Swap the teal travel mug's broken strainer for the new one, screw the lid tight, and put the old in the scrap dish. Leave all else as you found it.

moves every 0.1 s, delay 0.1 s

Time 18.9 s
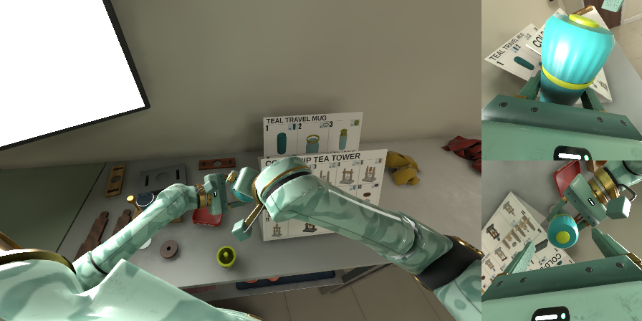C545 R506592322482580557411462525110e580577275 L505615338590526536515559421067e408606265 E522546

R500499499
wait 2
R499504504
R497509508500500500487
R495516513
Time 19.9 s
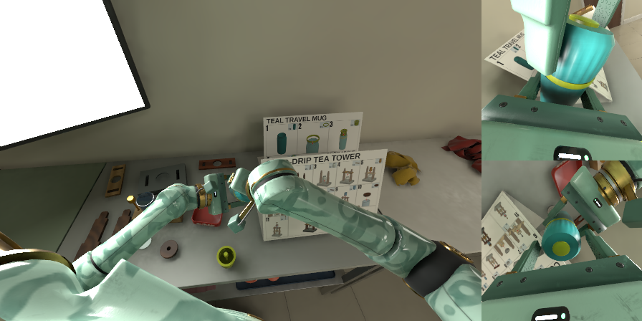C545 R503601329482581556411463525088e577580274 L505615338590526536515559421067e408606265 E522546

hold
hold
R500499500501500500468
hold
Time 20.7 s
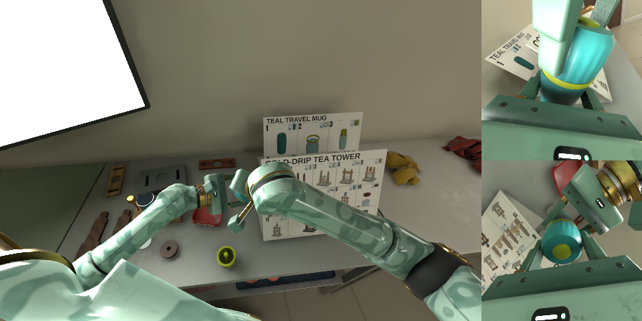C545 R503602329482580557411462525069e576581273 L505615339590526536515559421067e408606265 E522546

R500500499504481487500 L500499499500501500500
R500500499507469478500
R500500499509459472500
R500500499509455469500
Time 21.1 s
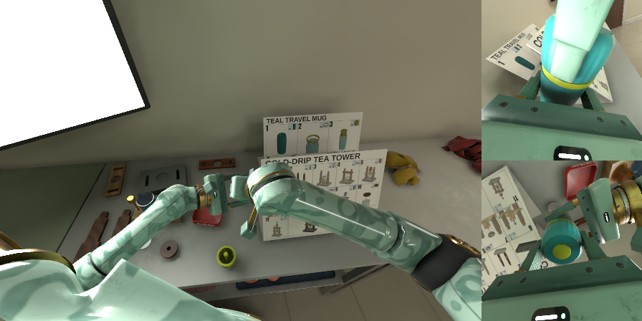C545 R503602329482580557402485490069e578577275 L505615339589525537516559421067e408606264 E522546

R500499499509456469500
R500499499510455469500
R500500499510455469500
R500500499510456469500
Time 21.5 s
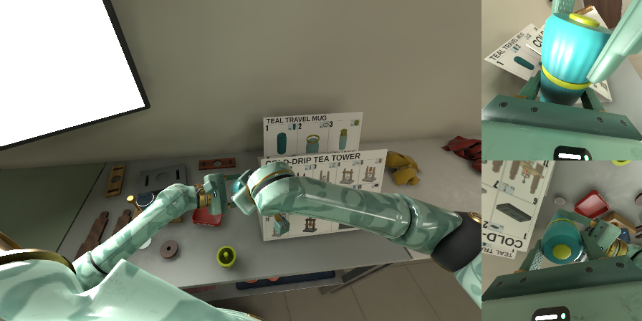C545 R503602329482580557434533433069e582567279 L505615338590526536515559421067e408606265 E522546

R500500499509455469500
R500500500509456469500
R500500499510456469500
R500500499510455468500
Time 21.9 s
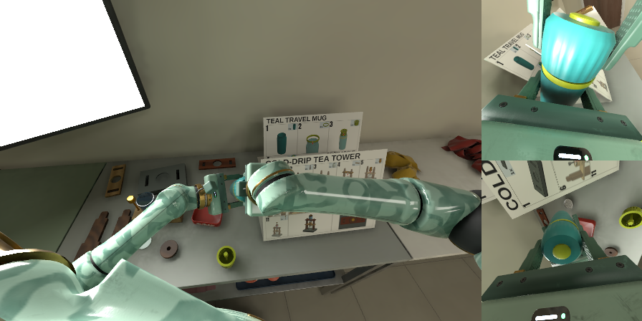C545 R503602329482580557509559420069e584557283 L505615338590525536515559421067e408606265 E522546

R500500499509455468500
R500500499509456469500
R501500499510456469500
R501500499510456469500
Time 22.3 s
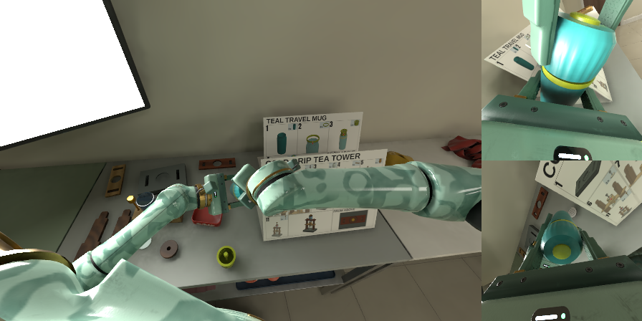C545 R503601329481580557579547460069e583548285 L505615338590525536515559421067e408606265 E522546

R501500499509456468500
R501500499510456468500
R501501499510456468500
R501500499510456468500
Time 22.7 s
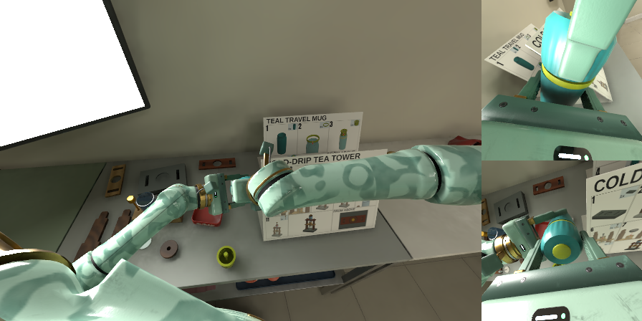C545 R503601329481580557596504526069e582538286 L505615338590526536515559421067e408606265 E522546

R501500499509456468500 L499498500
R501500500509456468500
R501500500510455468500e493480500
R502500499510456468500
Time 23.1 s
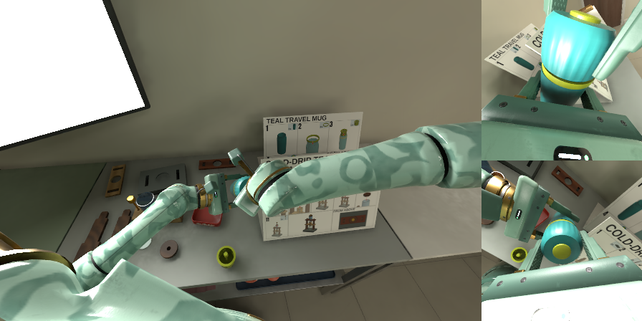C545 R503601329481580557551459575069e578528287 L505615339590526536515559421067e408606265 E522546

R502500499510458469500
R502501499507466475500
R501500500505476482500
R502500500503488490500
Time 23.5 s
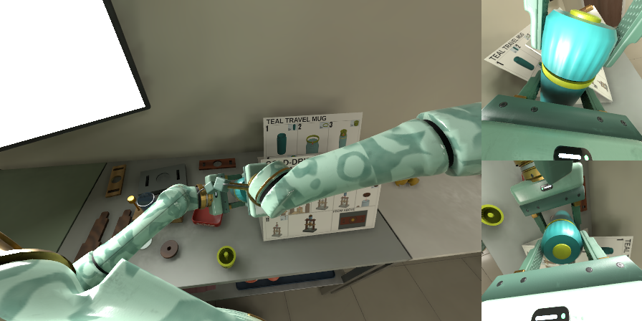C545 R503602329481580557484441579069e574520287 L506616339590526536515559421067e408606265 E522546

hold
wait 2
R500500500500500500500
hold
hold
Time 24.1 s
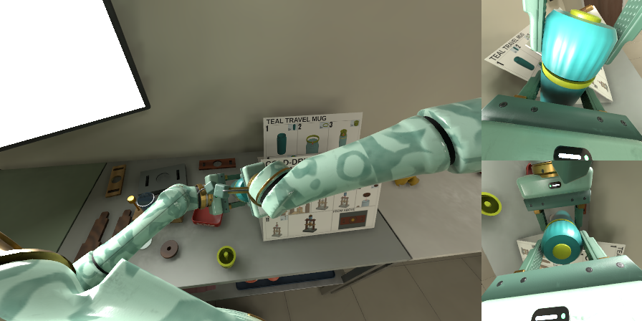C545 R503602329480580557475440576069e573519287 L506616339589526536515559421067e408607265 E522546

hold
R500500499500501500514
R500500499500501500512
R500499500
R500499500500500500500
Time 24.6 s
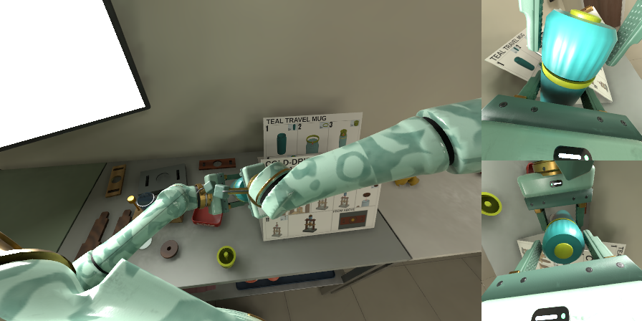C545 R503602329481580557476440576081e573519287 L505615339590525536515559421067e408606265 E522546

R500499500498507504500
R501499500494524516500
R501500500491538526500
R501500500491543530500
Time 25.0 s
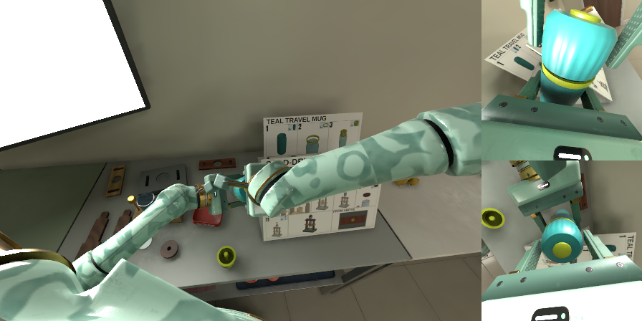C545 R503602329482581556504443582081e574520287 L505615339590525536515559421067e408606265 E522546

R500500500491543530500
R499500499491543530500
R499500499490543530500
R500500500490543530500
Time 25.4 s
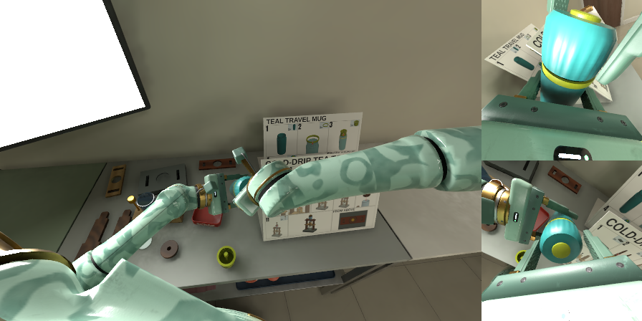C545 R503602329482580557574473562081e579530287 L505616339590526536515559421067e408606265 E522546

R500500500491544530500
R500500499491544530500
R499499499491543530500
R499499499491543530500
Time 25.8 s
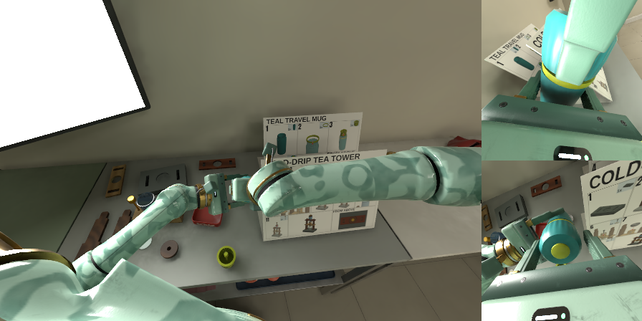C545 R503602329482581557598520503081e582539286 L505616339590526536515559421067e408606265 E522546

R500500499491543530500
R500500500490543531500
R500500500490543530500
R500500499490543530500
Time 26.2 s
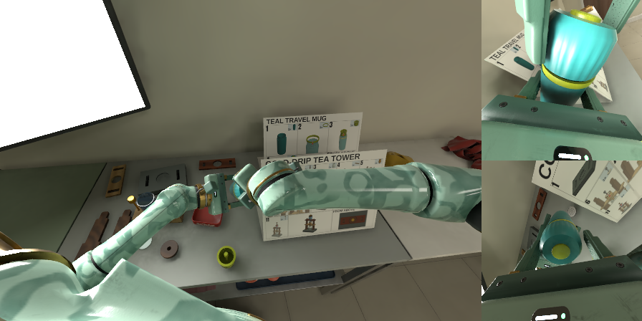C545 R503602329481581556561554442081e584548285 L505616339590526536515559421067e408606265 E522546

R499500499491543530500
R499500499491544530500
R500499500490543530500
R500499500490543530500
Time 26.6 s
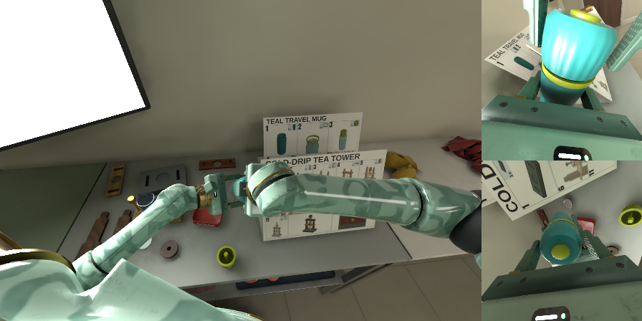C545 R503602329482580557486555418081e584557283 L505616339590526536515559421067e408606265 E522546

R500500500492539527500
R499500499495527518500
R499500499497514510500
R500500499498506504500
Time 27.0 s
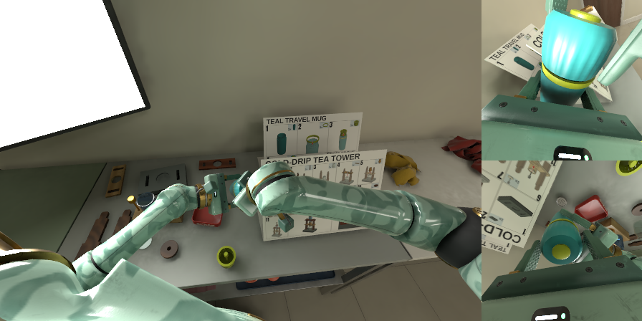C545 R503602329482580557433532433081e583565280 L505616339590526536515559421067e408606265 E522546

hold
R500499500
R500499500501499500475
hold
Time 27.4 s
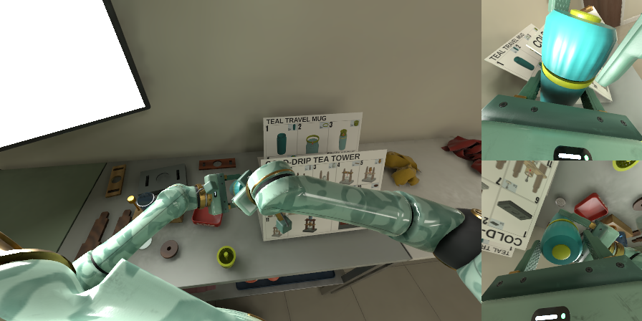C545 R503602329482581556430530435081e582566280 L505616339590525536515559421067e408606265 E522546

R500500499500500500500
hold
R499500499501493495500
R500500499505476484500
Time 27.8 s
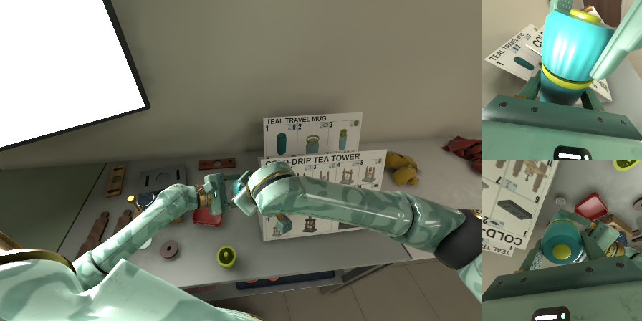C545 R503602329482580557432531434068e583566280 L505616339590525536515559421067e408606265 E522546

R500499499508463474500
R500499499509458470500
R500500499509457470500
R500500499509456470500
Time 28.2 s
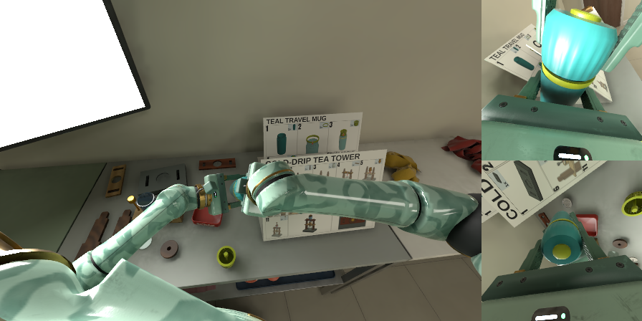C545 R503602329482580557491556418068e583559282 L505616339590525536515559420067e408606265 E522546

R500499498509457470500
R500499498509457469500
R500500498509457469500
R500500499509457469500
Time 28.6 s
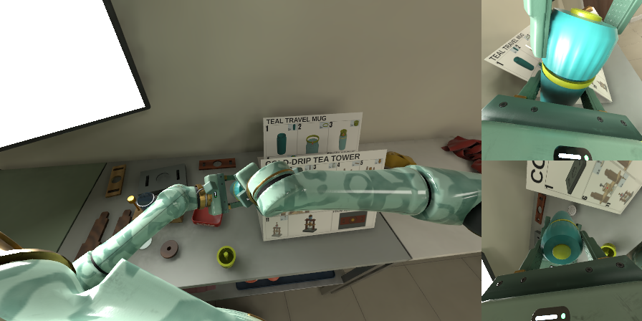C545 R503601329482580557565554446068e584550284 L505616338590525536515559421067e408606265 E522546

R501500498509457469500
R501500498509457469500
R501500498509457469500
R501500499509457469500
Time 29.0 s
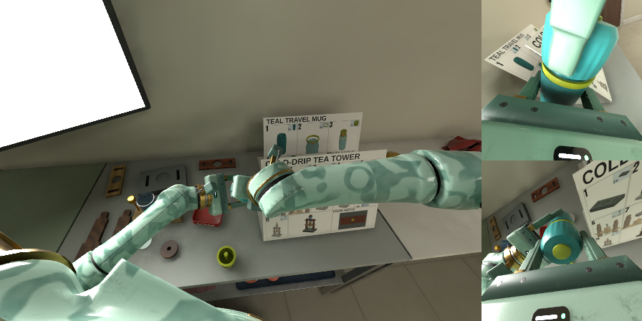C545 R503601329481580557598518507068e583540286 L505616338590525536515559421067e408606265 E522546

R501500499509457468500e494480502
R502499499509457468500
R502499499509457469500
R502500499510458469500
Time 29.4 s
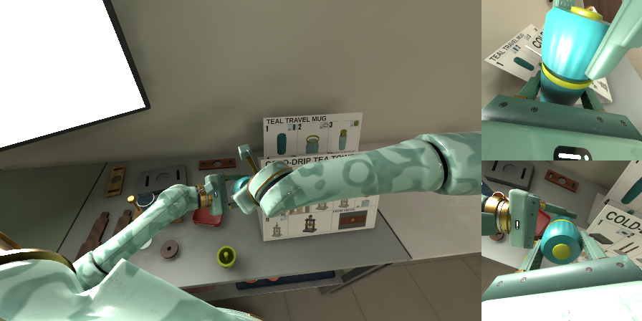C545 R503601329481580557570471565068e580532287 L506616339590525536515559421067e408606265 E522546

R502499499510458469500
R502499499510457468500
R502499499509462472500
R502499499506474480500
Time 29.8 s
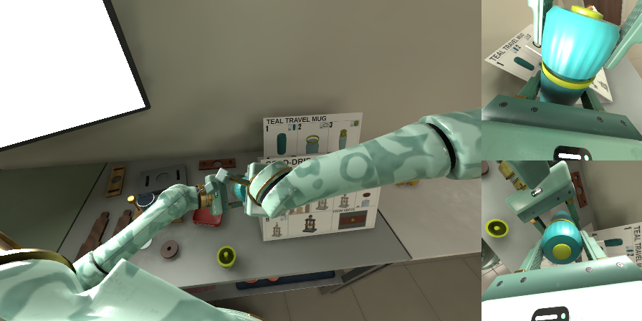C545 R503601328481580557500442582068e576522287 L506616339590526536515559421067e408606265 E522546

R502498499503486488500e497491499
R502497498501494495500
R502497498
hold
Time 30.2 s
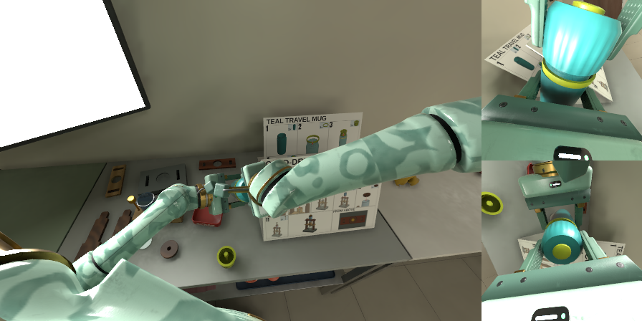C545 R503600328481580556475441576068e574518286 L505616339590526536515559421067e408606265 E522546

hold
R502495496
R503490493
R504482489
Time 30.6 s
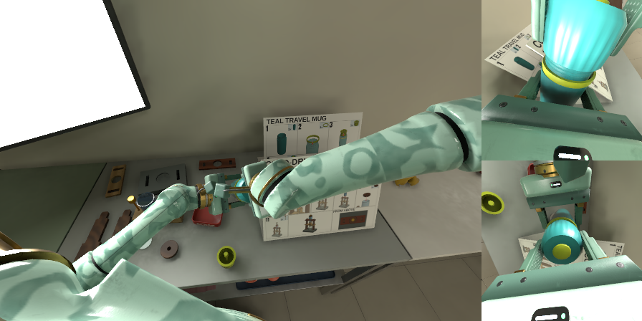C545 R504599327481580556475441577068e574517286 L505615339590526536515559421067e408606265 E522546

R503475486
R502472488 L500501500497499499500
R501474492500501499500 L500502500494499498500
R501481496 L500503501491498496500
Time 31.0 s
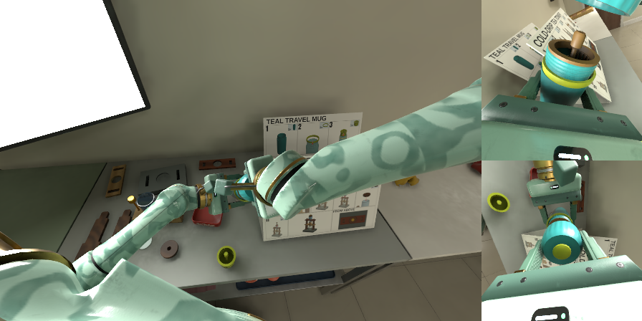C545 R505589322481580557475440576068e576509283 L505616339590526536517556419067e408606265 E522546

R502489498 L500504502488497495500
R503495499 L500506502486497495500
R504499499 L500508502485497494500
L500513502485497494500
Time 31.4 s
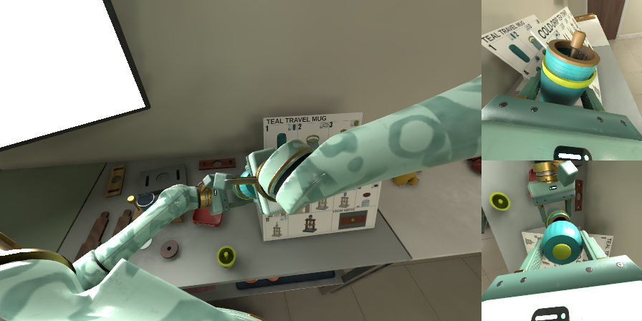C545 R506585321482580557476441577068e577504280 L505618340590526535523539411067e409607265 E522546

L500519503484497494500
R500500499 L500523503484496494500
L500526502485496494500
L500530501487497495500
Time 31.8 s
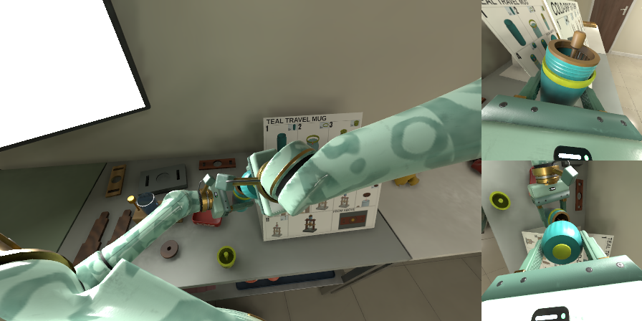C545 R507585321482581557475441577068e577504280 L505627341591525533531514406067e411607266 E522546

L500533501489498497500e515507497
L499530500494499499500
L499523500
L499515500500500500500
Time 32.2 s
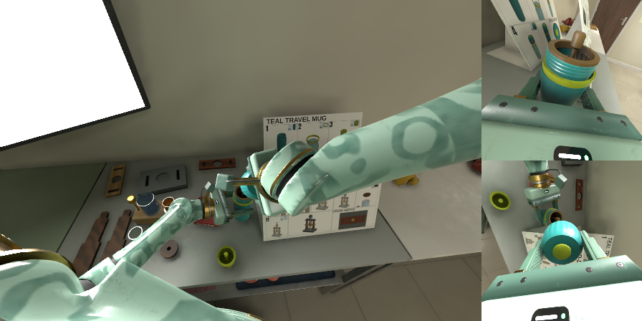C545 R507585321482580557476441577068e577504280 L505640341591525532533500406067e416610264 E522546

L500508500
L500503500
hold
hold
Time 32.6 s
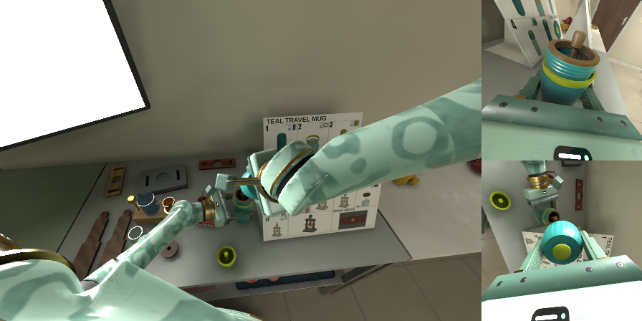C545 R507585321482580557476441577068e578504280 L505643342591524532533500406067e419611264 E522546

hold
L500499500500500500500
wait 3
L500500500500500500525
hold
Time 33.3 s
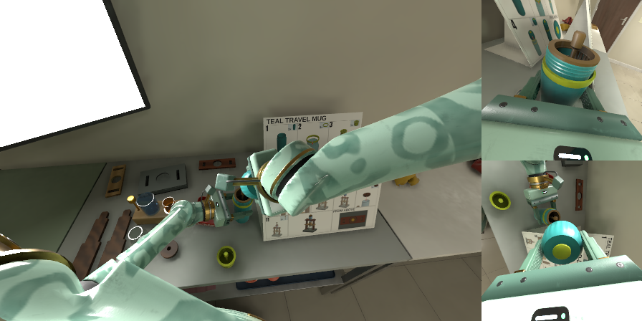C545 R507585321482580557476441577068e577504280 L505643342591524532533500406072e419611264 E522546

hold
hold
L500499499
L500497499500502503500
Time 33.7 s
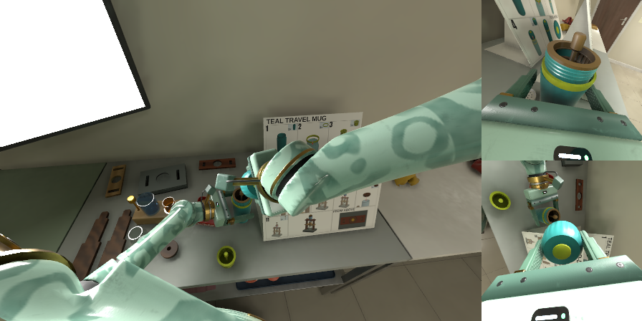C545 R507585321482580557476441577068e577504280 L505643342592524532533500406092e419611264 E522546

L500494499500504506500
L499488499500506509500
L499484498499508511500
L498481498499510511500
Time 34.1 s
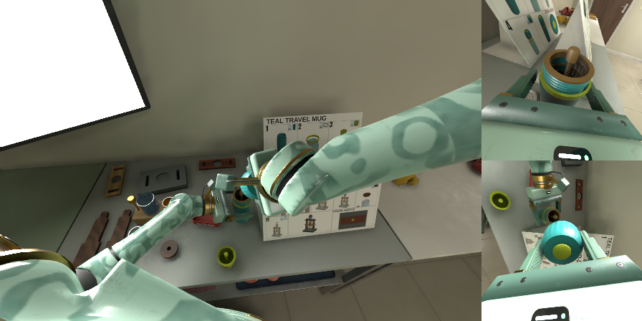C545 R507585321482580557476441577068e577504280 L505640341590534526527503404092e414608269 E522546

L498480497498511511500
L498480497498512511500
L498479498498513511500
L497479498498513510500
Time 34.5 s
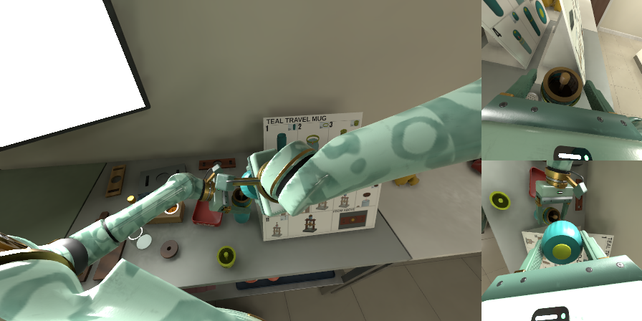C545 R507585321482580557476441577068e577504280 L504631340586549510510503401092e406601282 E522546

L497480498498513509500
L498482498498511507500
L499486498498509505500
L499492499499506503500
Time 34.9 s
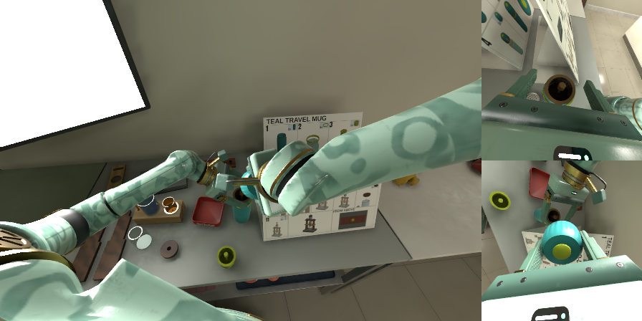C545 R507585321482580557476441577068e577504280 L503623340580560495493501400092e404593295 E522546

hold
hold
L499501499500500500475
L499503498500500500460
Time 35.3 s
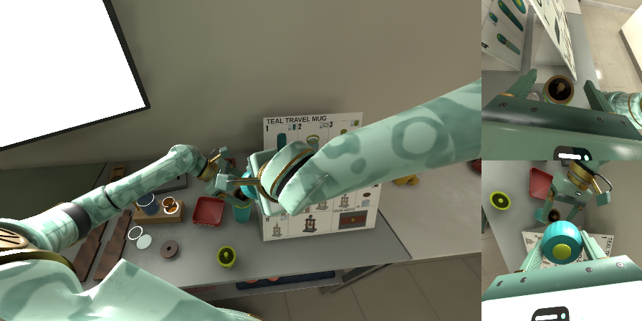C545 R507585321482580557476441577068e577504280 L503622340579561491489500401089e404591298 E522546

L499503498500500500460
L500501499500500500460
L500500500500500500466
hold
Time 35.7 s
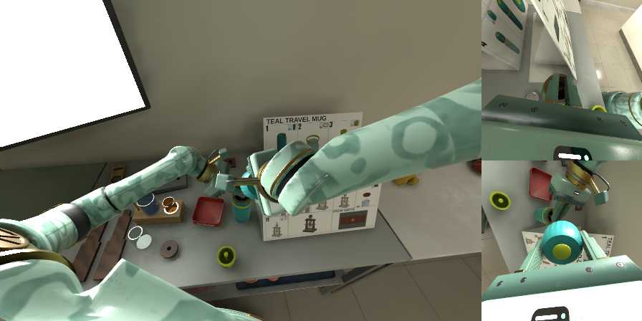C545 R507585321482580557476441577068e578504280 L502623339579561491489500401012e404592297 E522546

hold
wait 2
L500492499
L500483499
L500472500e496492507
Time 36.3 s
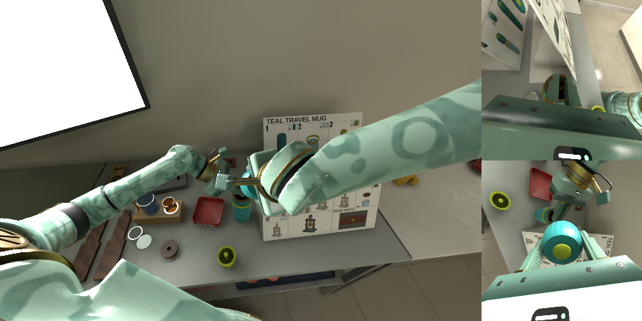C545 R507585321482580557476441577068e577504280 L502621339579561491489500401011e404591297 E522546

L499464499e495489509
L496465497500500500500
L490472494500499500500
L478484487500498500500
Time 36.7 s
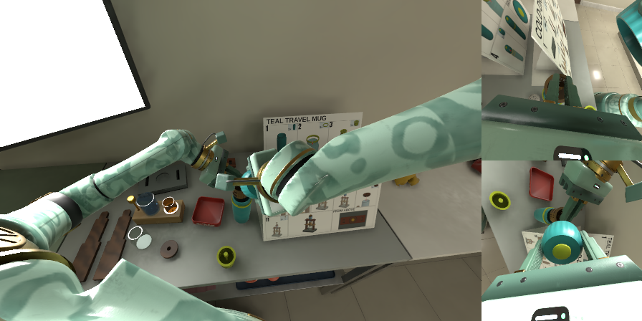C545 R507585321482580557476441577068e577504280 L501607339578561492490500401011e401586301 E522546

L468496480500497500500
L464510475500497499500
L465522473500497499500e466486462
L471533474499497500500e475493462
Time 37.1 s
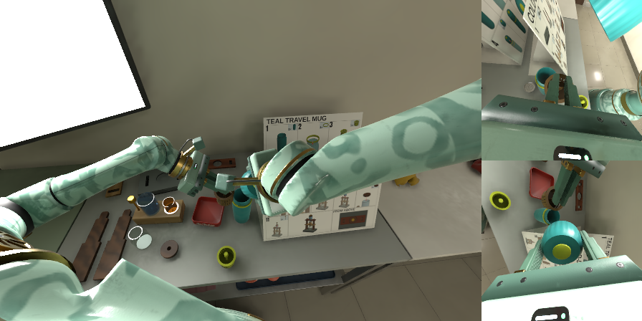C545 R507585321482580557476441577068e578504280 L487607330579561496495500400011e387578293 E522546

L477540475499497501500e484500464
L480545477500497501500
L483546478500497500500
L486548481500497500500
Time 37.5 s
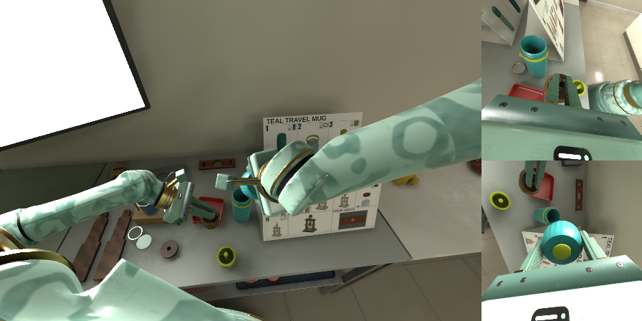C545 R507585321482580557476441577068e578504280 L477625320579561499499500400011e379578277 E522546

L488549485
L493544491e512520480
L498535497
L500524499
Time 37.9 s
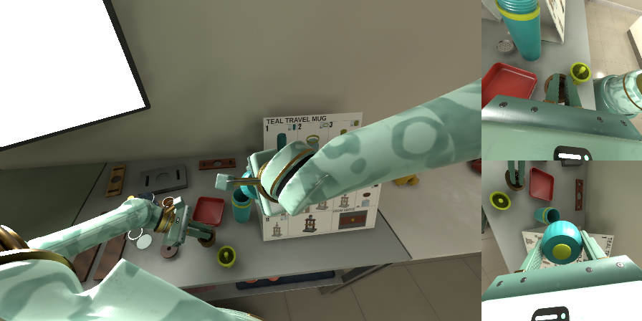C545 R507585321482580557476441577068e578504280 L473645314579561501501500400011e382585265 E522546

L499513500
L500505500
L500501500
hold
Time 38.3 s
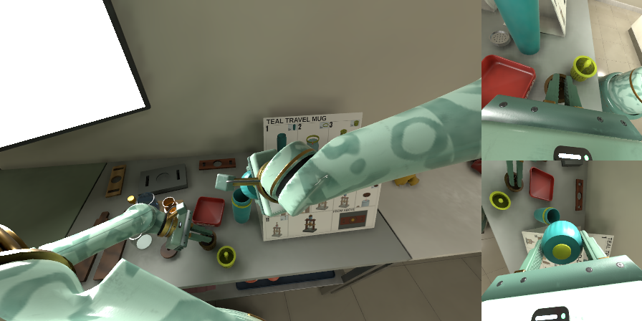C545 R507585321482580557476441577068e578504280 L474650314579561501501500400011e385589264 E522546

hold
L500502500
L500503500500499500522
L500502500
hold
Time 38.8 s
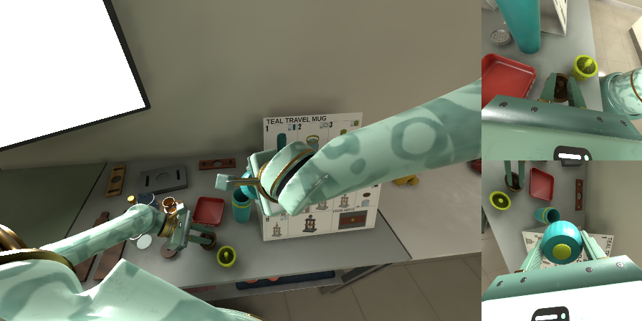C545 R507585321482580557476441577068e577504280 L473651314579561501502500400033e385589264 E522546

hold
hold
L500494499
L500487499
L500481498
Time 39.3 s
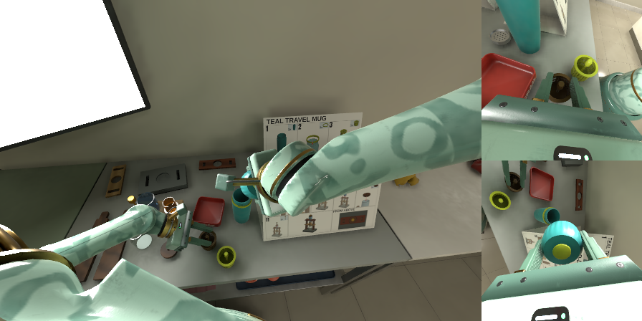C545 R507585321482580557476441577068e577504280 L473650314579561501502500400033e385589264 E522546

L501478495
L503485487
L505494479500500500503e496497488
L508501472500500501500e500502482
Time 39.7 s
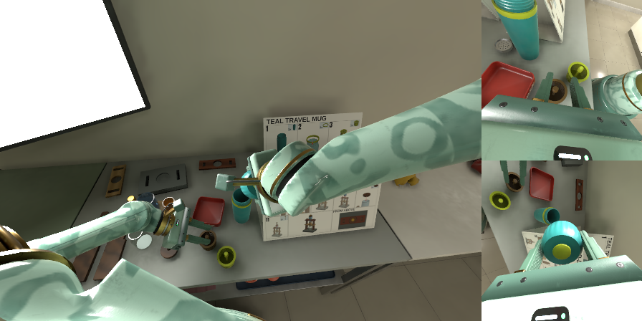C545 R507585321482580557476441577068e578504280 L474643312579562502502500400033e381584264 E522546

L512503470500500501507
L518502480500500501500
L522500492500499501504
L520499499500499501500
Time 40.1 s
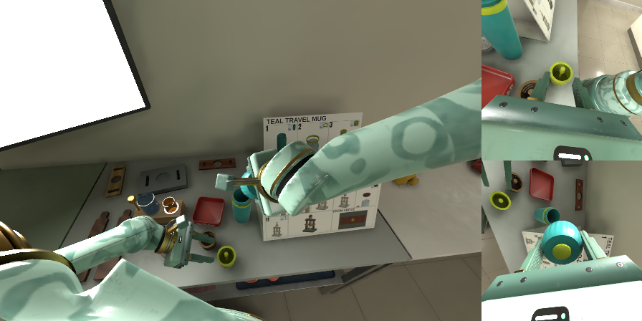C545 R507585321482580557476441577068e578504280 L479644301578563502502500400044e382586258 E522546

L515499501500500501500
L508498502
hold
hold
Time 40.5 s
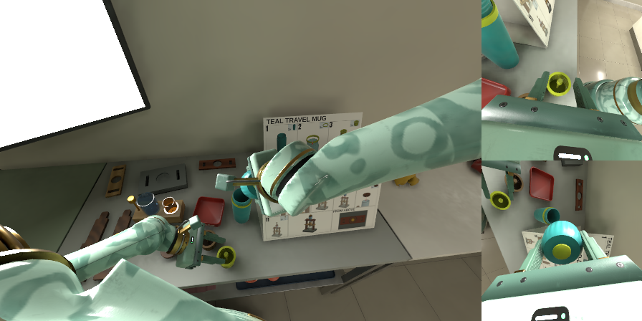C545 R507585321482580557476441577068e577504280 L486643301577564502503500400048e387591258 E522546

hold
L504507499500500500496
L507513499500500500492
L508515500
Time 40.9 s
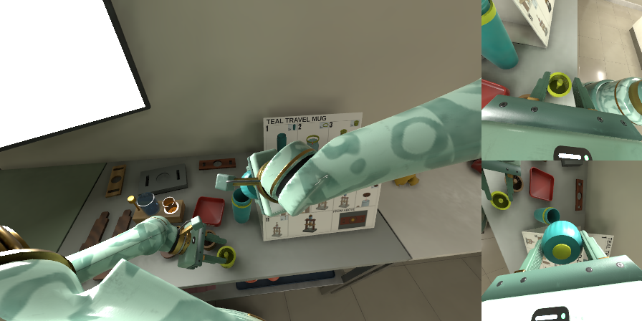C545 R507585321482580557476441577068e578504280 L487645301577564502503500400039e387592258 E522546

L508514500500500500487
L506509500
hold
L501501500
